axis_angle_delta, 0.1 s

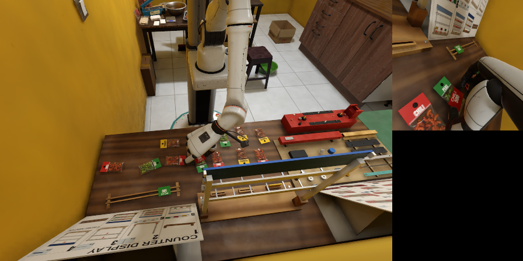R 553 -131 14, -11 -7 -99, 37 -93 3, 33, tips 22 28 159, 23 102 160, 9 62 99, -14 58 87, -31 57 79. Base. Camera 940 -200 743, -60 9 -79, 13 99 1

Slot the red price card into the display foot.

position: 0.0 0.2 -0.1; rotation: -0.29 0.96 0.00 10.4; gripper: 3.5; thumb: -0.2 0.1 0.3; index: -0.1 0.3 0.4; middle: 0.0 0.0 0.4; ring: 0.0 0.0 0.3; little: 0.0 0.0 0.2
base: 0.0 0.0 0.0
